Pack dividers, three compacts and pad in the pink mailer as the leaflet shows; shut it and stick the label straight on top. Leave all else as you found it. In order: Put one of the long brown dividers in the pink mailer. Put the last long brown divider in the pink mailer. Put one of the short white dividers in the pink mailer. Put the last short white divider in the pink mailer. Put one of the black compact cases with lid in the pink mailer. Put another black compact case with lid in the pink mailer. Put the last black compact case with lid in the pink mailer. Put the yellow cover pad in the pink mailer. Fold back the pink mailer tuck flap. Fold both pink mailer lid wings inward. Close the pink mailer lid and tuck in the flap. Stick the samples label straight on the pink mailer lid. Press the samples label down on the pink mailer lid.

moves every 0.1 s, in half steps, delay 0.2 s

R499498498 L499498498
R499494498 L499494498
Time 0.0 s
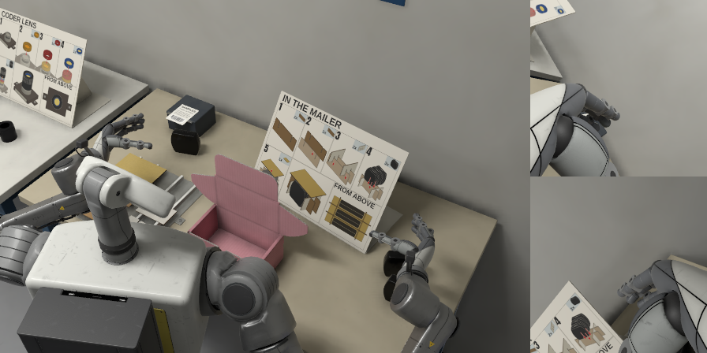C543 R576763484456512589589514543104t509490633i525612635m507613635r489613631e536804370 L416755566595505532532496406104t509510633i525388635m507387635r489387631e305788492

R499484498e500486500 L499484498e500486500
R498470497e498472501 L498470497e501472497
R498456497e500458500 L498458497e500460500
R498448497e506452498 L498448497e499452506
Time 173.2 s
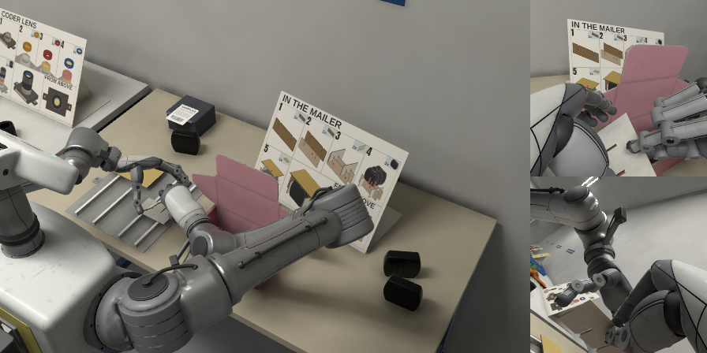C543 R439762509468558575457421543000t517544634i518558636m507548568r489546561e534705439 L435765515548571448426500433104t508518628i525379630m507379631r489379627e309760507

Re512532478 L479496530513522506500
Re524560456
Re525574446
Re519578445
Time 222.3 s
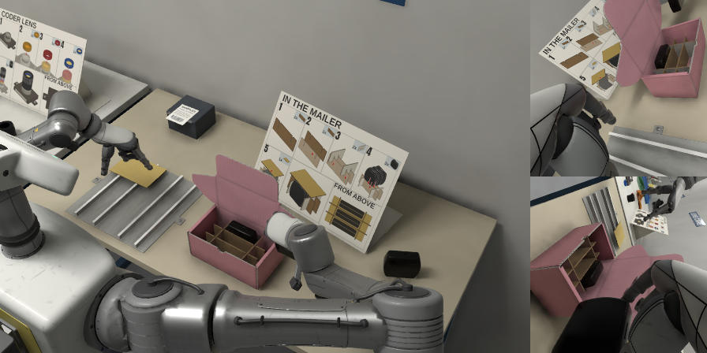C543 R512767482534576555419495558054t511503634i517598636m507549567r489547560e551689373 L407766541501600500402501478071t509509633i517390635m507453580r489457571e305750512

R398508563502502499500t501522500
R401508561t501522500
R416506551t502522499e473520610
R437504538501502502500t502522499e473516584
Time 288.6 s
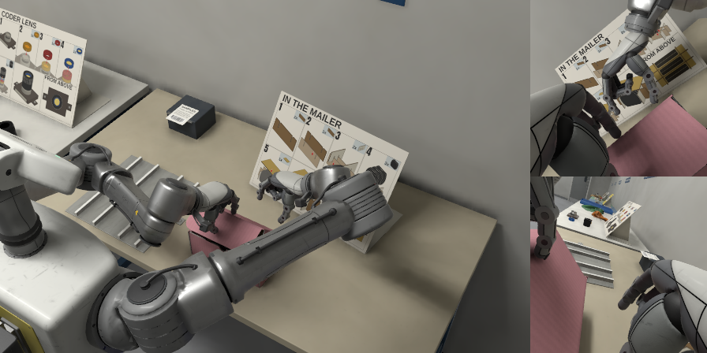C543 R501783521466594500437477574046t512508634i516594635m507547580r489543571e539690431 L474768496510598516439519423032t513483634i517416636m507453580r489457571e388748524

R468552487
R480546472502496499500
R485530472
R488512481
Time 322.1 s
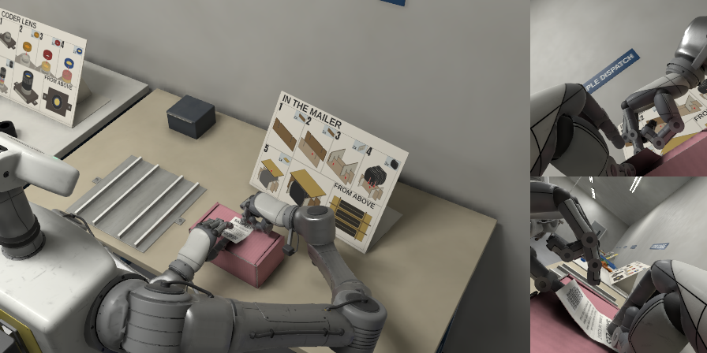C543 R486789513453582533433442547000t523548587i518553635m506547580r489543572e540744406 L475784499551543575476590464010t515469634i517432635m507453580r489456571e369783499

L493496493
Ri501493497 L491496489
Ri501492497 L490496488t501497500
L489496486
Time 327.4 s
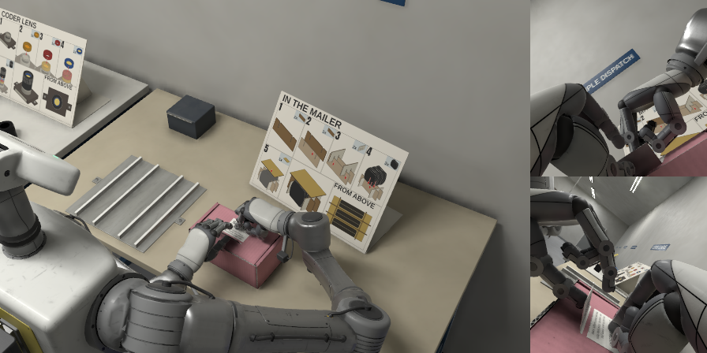C543 R483789509453581534433442547000t522548587i518556636m506547580r489543572e541744401 L474784498551543575476590464008t516467634i517432635m506453580r489456572e369783498

Ri502487495 L493500493
L494500494
L494498494
L493498493
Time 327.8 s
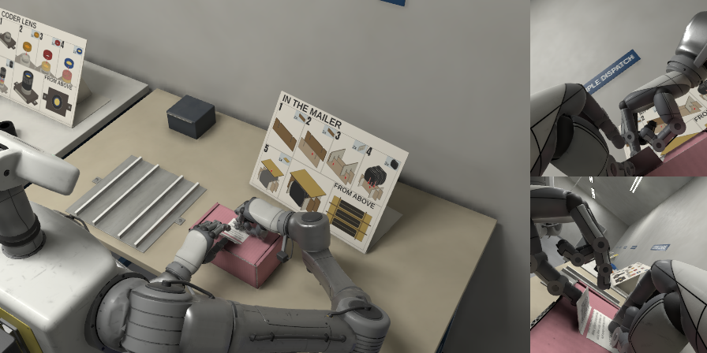C543 R483789509453581534433442547000t522548587i518556636m506547580r489543572e541744401 L473784497551543574476590464008t516467634i517432635m506453580r489456572e368783498

hold
Ri502486495 L498500497
hold
Ri503484494
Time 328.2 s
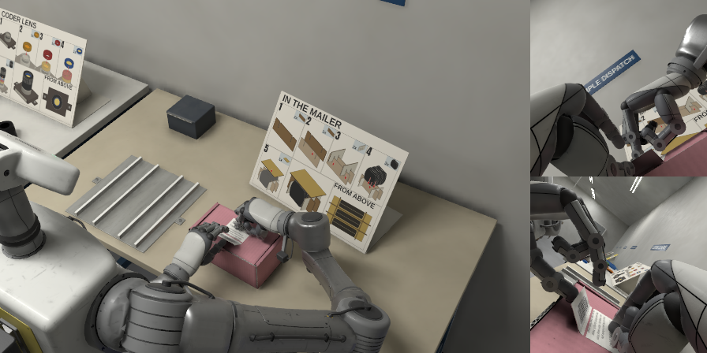C543 R483789509453581534433442547000t522548587i518556636m506547580r489543572e541744401 L472784496551543574476590464008t516467634i517432635m506453580r489456572e368784497

Ri503484494 L497498499
Ri503484494 L495498496
Ri502484494 L493498493
L489498486
L484498479
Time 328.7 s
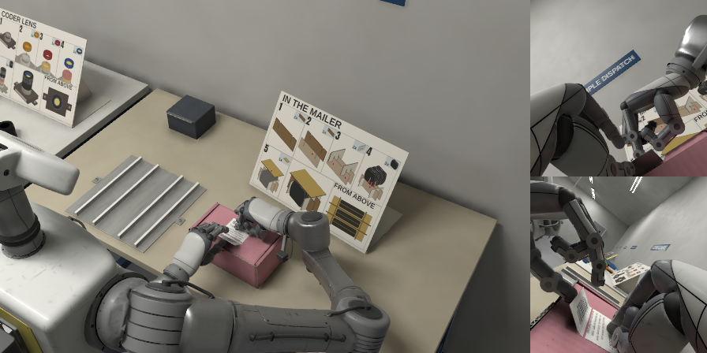C543 R482789509453581534433442547000t522548587i520553635m506547580r489543572e541744402 L472784495551543575476590464008t516467634i517432635m506453580r489456572e368784497

Ri501487495 L480498472
L480498468e496508490
L484498475
Ri500486494 L492496488
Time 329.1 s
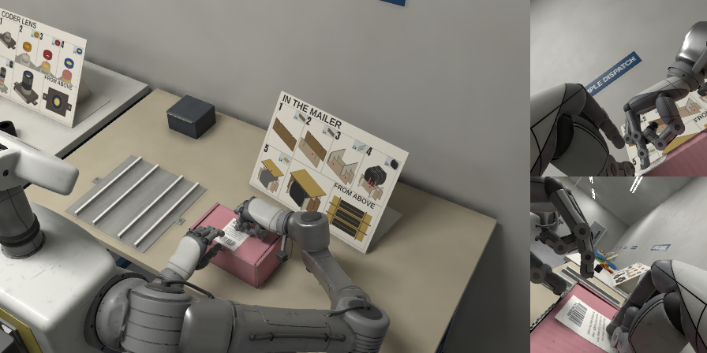C543 R482789509453581534433442547000t522548587i520551634m506547580r489543572e541744402 L469783492551543574476590464008t516467634i517432635m506453580r489456572e366785495

hold
hold
L498500501
Ri502487495
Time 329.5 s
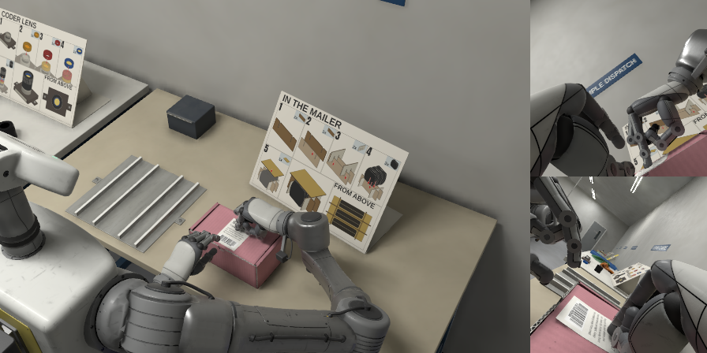C543 R482789509453581533433442547000t522548587i519551634m506547580r489543572e541744401 L467783488551543575476590464008t516467634i517432635m506453580r489456572e366786494

L499502498498500501500
Ri502488495 L495516496490500506500
L493530493483502513500
Ri502489495 L490542492476502518500
L490544492472502520500e483510487
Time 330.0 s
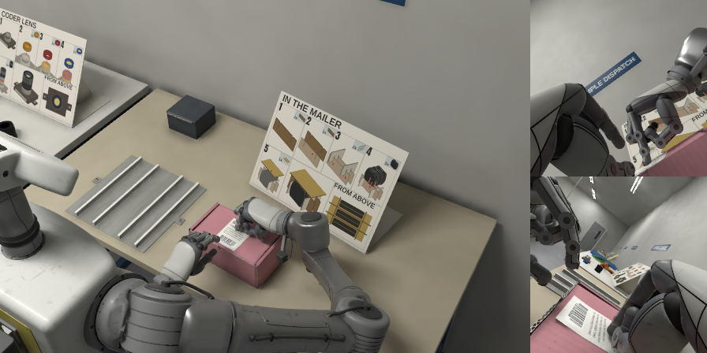C543 R482789509453581533433442547000t522548587i519551634m506547580r489543572e541744402 L466785488550546573475589461008t516467634i517432635m506453580r489456572e365786493

L494538499473502517500e488504493
L502528506478502514500
L508518512483500513500
R500514496 L510512512486500511500
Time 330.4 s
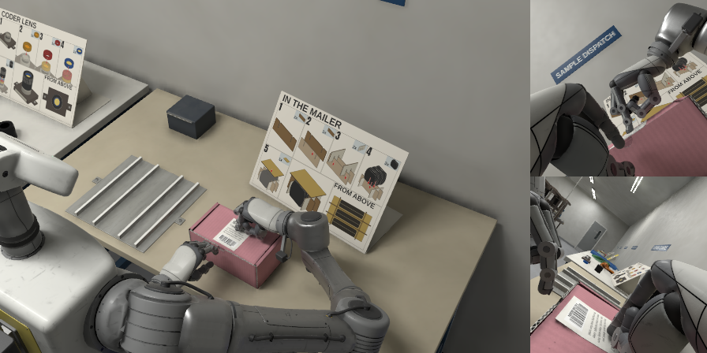C543 R482789509453581533433442547000t522547587i519550634m506547580r489543572e541744402 L465794486544565562463576447008t516467634i517432635m506453580r489456572e362788491

R500508493 L508504509492500505500
R498504489 L502500503
R489504479
R477504467i502490496
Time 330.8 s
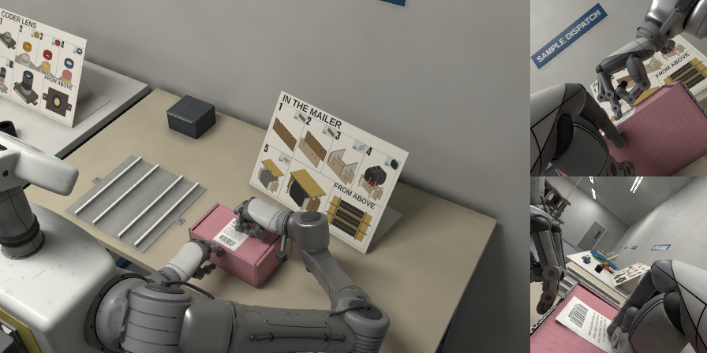C543 R482789508453582533433442547000t522547587i519550634m506547580r489543572e541744401 L466798489539574555458567439008t516467634i517432635m506453580r489456572e362788490

R471506459
R470506460 Li499499501
R470506460i499497498 L497500499
R471502466i500495497
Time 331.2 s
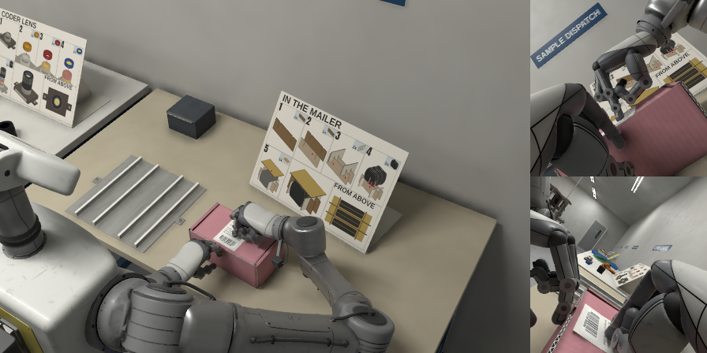C543 R479789503453582533433443547000t522547587i521545632m506547580r489543572e542744397 L467797489539574555458567439008t516467634i517432635m506453580r489456572e362788490

R479492485i500495497
R491482513i500496498
R509484551i499498499
R523492578i499505502 Li500500499
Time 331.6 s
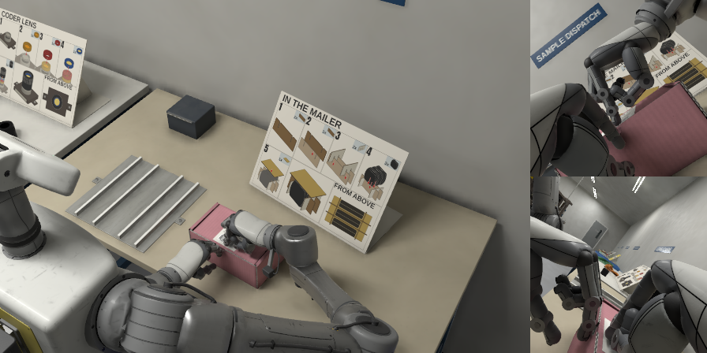C543 R474788497453582533433443547000t522546587i520545632m506547580r489543572e543743393 L466798488539574555458567439008t516467634i516432636m506453580r489456572e362789490

R523500578
R519506559i499504502
R508512531i499504502
R500516507 Li500499501
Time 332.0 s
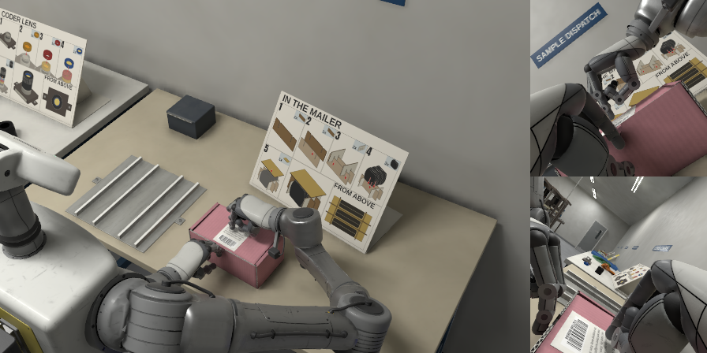C543 R478787511453582533433443547000t522547587i520546632m506547580r489543572e541743404 L466798489539574555458567439008t516467634i517433635m506453580r489456572e362788490

R493512493i500503501
R488506484
R478506473i500501500
R473504465
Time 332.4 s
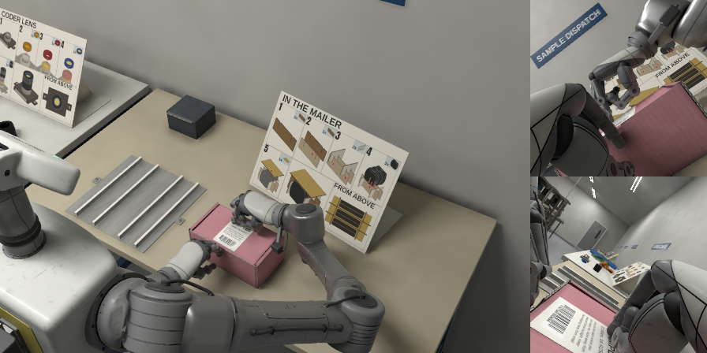C543 R479789514453582533433442547000t522548587i519551634m506547580r489543572e539744407 L466797488539574555458567439008t516467634i517432636m506453580r489456572e362788490

R470504460i499501500
R470504460i499502501
R471504459
R473502461i500501500
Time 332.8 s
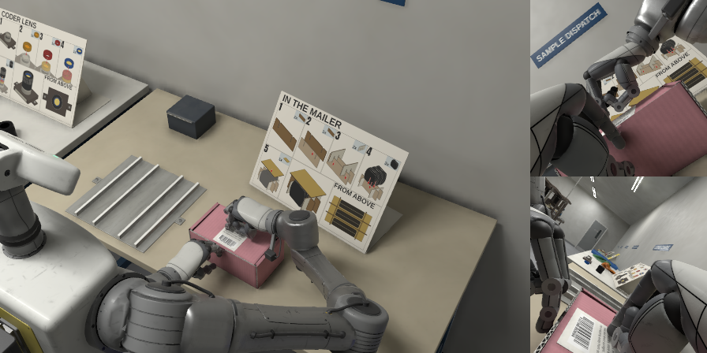C543 R475789508453582533433443547000t522548587i519551634m506547580r489543572e541744403 L466798489539574555458567439008t516467634i517433636m506453580r489456572e362789490

R482498464i500498499
R493494471i500499500
R508488476i500501501
R524484482i500497499
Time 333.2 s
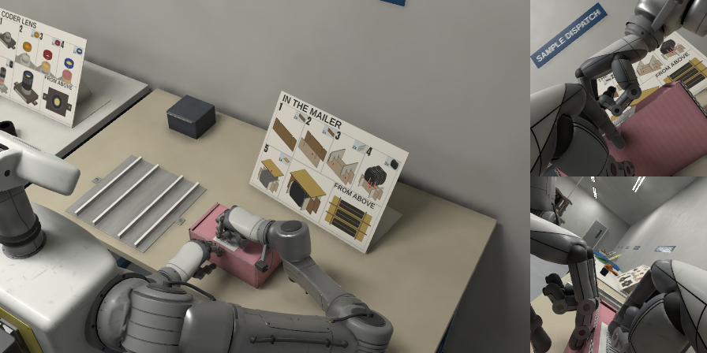C543 R471789501453582533433443547000t522548587i518554635m506547580r489543572e542744397 L466798489539574555458567439008t516467634i517432636m506453580r489456572e362789490

R542486502i501497499
R556492524i500499500
R564494545
R564498552
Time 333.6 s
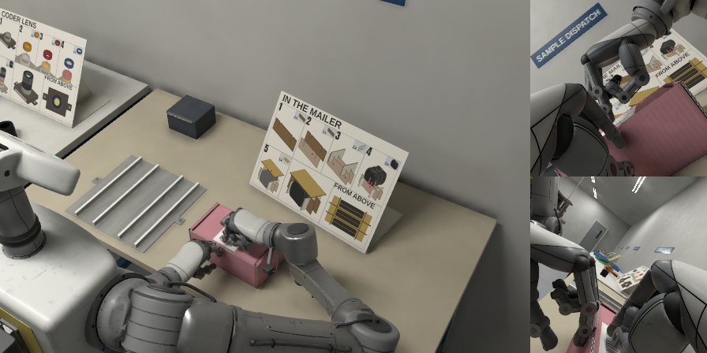C543 R476787498453582533433443547000t522548587i519550634m506547580r489543572e544742393 L466798488539574555458567439008t516467634i517432636m506453580r489456572e362788490

R546506539
R522514519
R504514502 Li499499500
R494510494
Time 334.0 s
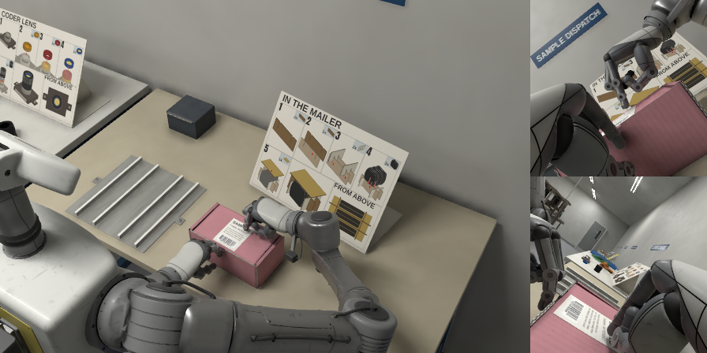C543 R488787507452582533433442547000t522548587i519552634m506547580r489543572e543741399 L466798489539574555458567439008t516467634i517433636m506453580r489456572e362788490

R485506484i500499500
R478504473
R473504465
R471504462i500497499
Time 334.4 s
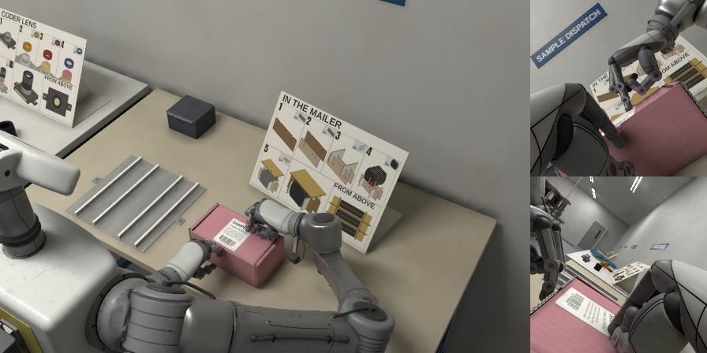C543 R489789506453582533433442547000t522548587i518554635m506547580r489543572e542742399 L466798489539574555458567439008t516467634i516432636m506453580r489456572e362788490

R470502460
R470502460
R471502462i500498499
R471502466
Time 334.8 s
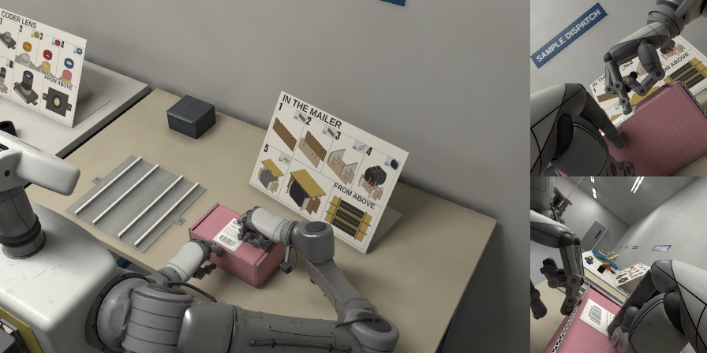C543 R484789499453582533433443547000t523548587i518552635m506547580r489543572e544742393 L466798489539574555458567439008t516467634i516432636m506453580r489456572e362789490

R481502477
R490502488
hold
hold
